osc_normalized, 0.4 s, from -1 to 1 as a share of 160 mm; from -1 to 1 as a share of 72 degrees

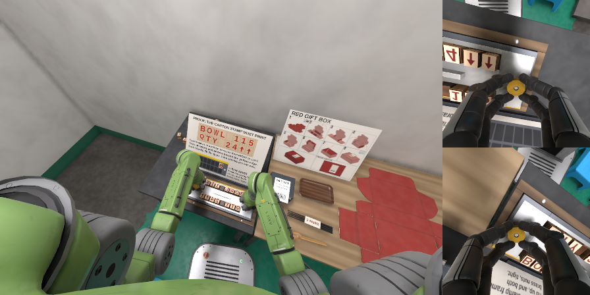R 356 -93 866, 0 0 -100, -37 93 0, 7, tips 19 -12 146, 18 11 146, -18 11 146, -18 -10 145. L 413 182 864, 0 0 -100, 2 100 0, 8, tips 19 11 146, 18 -12 147, -18 -11 146, -18 12 146. Base. Head 8 55. Camera 103 11 1677, 57 8 -82, 14 -99 0

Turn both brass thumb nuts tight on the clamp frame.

[0.004, 0.000, -0.002, -0.002, -0.004, -0.691, 0.92, 0.001, 0.008, 0.000, 0.000, -0.012, -0.006, 0.000, -0.013, -0.002, 0.000, 0.016, -0.004, -0.001, 0.000, -0.002, 0.000, -0.005, -0.691, 0.86, 0.000, 0.000, 0.000, 0.000, -0.003, -0.007, 0.000, 0.000, 0.000, 0.000, 0.000, 0.000, 0.000, 0.000, 0.000, 0.000, 0.000]
